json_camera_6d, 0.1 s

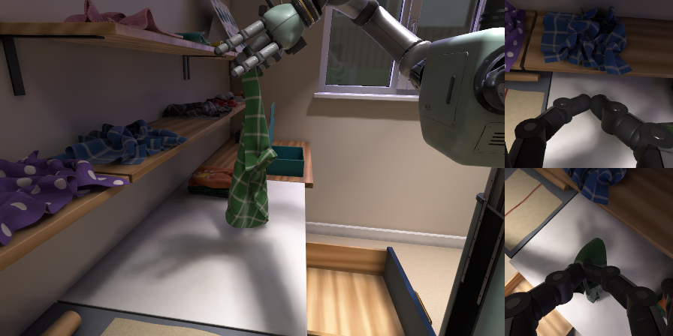R 15 -278 817, -57 81 -13, -58 -28 77, 0, tips 0 -13 142, 23 89 140, 0 1 146, -23 78 145. L -29 -211 604, -79 52 33, 18 -31 93, 0, tips 0 10 144, 23 -94 136, 0 -5 146, -23 -94 136. Base. Camera 1268, 2 -95 -32
{"right": {"position": [0.015, -0.278, 0.817], "rotation": [-0.591, -0.508, -0.627, -0.575, -0.280, 0.769], "gripper": 0.000, "thumb": [0.000, -0.013, 0.142], "index": [0.023, 0.089, 0.140], "middle": [0.000, 0.001, 0.146], "ring": [-0.023, 0.078, 0.145]}, "left": {"position": [-0.029, -0.211, 0.604], "rotation": [-0.584, -0.797, -0.156, 0.180, -0.314, 0.932], "gripper": 0.000, "thumb": [0.000, 0.010, 0.144], "index": [0.023, -0.094, 0.136], "middle": [0.000, -0.005, 0.146], "ring": [-0.023, -0.094, 0.136]}, "base": [0.000, 0.000, 0.000]}

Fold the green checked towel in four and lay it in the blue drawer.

{"right": {"position": [0.015, -0.278, 0.817], "rotation": [-0.590, -0.508, -0.627, -0.576, -0.280, 0.768], "gripper": 0.000, "thumb": [0.000, 0.014, 0.127], "index": [0.023, 0.090, 0.140], "middle": [0.000, -0.039, 0.109], "ring": [-0.023, 0.078, 0.144]}, "left": {"position": [-0.029, -0.211, 0.604], "rotation": [-0.584, -0.797, -0.156, 0.180, -0.315, 0.932], "gripper": 0.000, "thumb": [0.000, 0.007, 0.144], "index": [0.023, -0.096, 0.135], "middle": [0.000, -0.001, 0.144], "ring": [-0.023, -0.095, 0.136]}, "base": [0.000, 0.000, 0.000]}
